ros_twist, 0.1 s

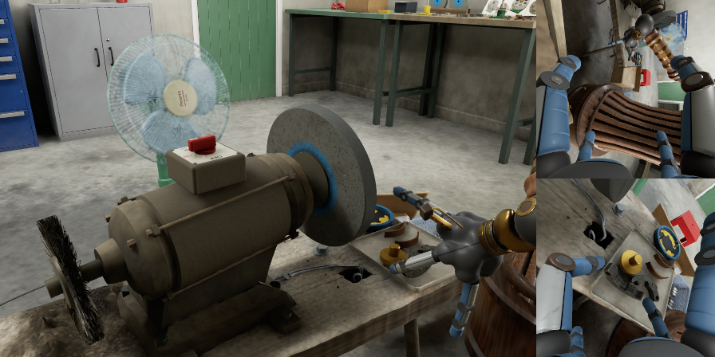R 394 -432 44, -44 -61 -66, -80 60 -3, 106, tips 0 -63 179, 146 0 157, 0 63 179, -146 0 158. L 497 141 286, -33 -82 -47, 34 -57 75, 195, tips 0 110 179, 110 0 179, 0 -110 179, -110 0 179. Base. Camera 1226 -393 551, -84 -38 -39, -41 91 0

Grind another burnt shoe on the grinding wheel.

right_twist: {linear: {x: 0.000, y: 0.000, z: 0.000}, angular: {x: 0.00, y: 0.00, z: 0.00}}
right_gripper: {position: 0.104}
right_thumb: {thumb_x: 0.000, thumb_y: 0.022, thumb_z: 0.000}
right_index: {index_x: 0.000, index_y: 0.000, index_z: 0.000}
right_middle: {middle_x: 0.000, middle_y: -0.018, middle_z: 0.000}
right_ring: {ring_x: 0.000, ring_y: 0.000, ring_z: 0.000}
left_twist: {linear: {x: 0.000, y: 0.000, z: 0.000}, angular: {x: 0.00, y: 0.00, z: 0.00}}
left_gripper: {position: 0.195}
left_thumb: {thumb_x: 0.000, thumb_y: 0.000, thumb_z: 0.000}
left_index: {index_x: 0.000, index_y: 0.000, index_z: 0.000}
left_middle: {middle_x: 0.000, middle_y: 0.000, middle_z: 0.000}
left_ring: {ring_x: 0.000, ring_y: 0.000, ring_z: 0.000}
cmd_vel: {linear: {x: 0.000, y: 0.000}, angular: {z: 0.00}}
